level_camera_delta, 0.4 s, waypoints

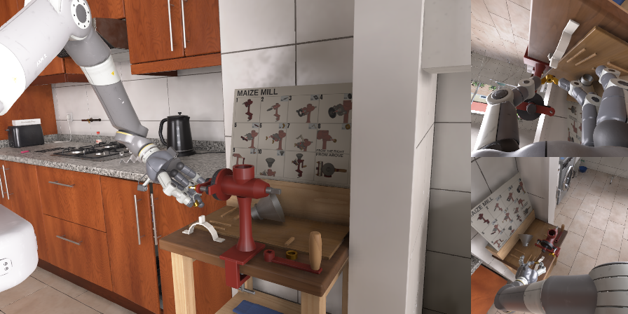R -136 279 910, 67 65 -35, 31 19 93, 32, tips 0 -28 175, 30 94 176, 0 27 178, -30 95 176. Base. Camera 389, -1 18 98, 100 4 0

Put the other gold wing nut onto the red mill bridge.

R516483508509530459485t500519493i500500500m500469488r500501500 B500500500
